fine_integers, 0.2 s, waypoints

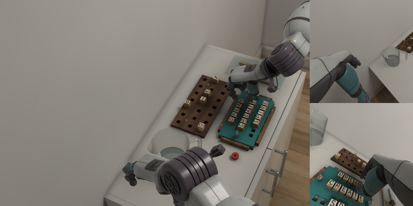R 644 24 78, 5 0 -100, 98 17 5, 11, tips 22 36 153, 23 80 154, 9 54 88. L 537 570 307, 0 1 -100, -100 0 0, 119, tips 22 14 152, 30 -130 154, 6 -130 154. Camera 138 923 1242, 48 -45 -75, -76 -64 -9
64424,2430,7753,20010,23789,516,1101,2166,3567,15333,2326,7990,15449,898,5425,8763,53730,57033,30735,-22153,22183,102,11900,2152,1371,15189,2990,-12967,15357,581,-13018,15447

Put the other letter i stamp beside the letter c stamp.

69424,4662,7755,19796,23927,808,1124,2187,3577,15335,2319,7975,15444,898,5426,9196,53692,57027,30779,-22154,22186,83,11900,2153,1371,15189,2991,-12967,15357,581,-13018,15447
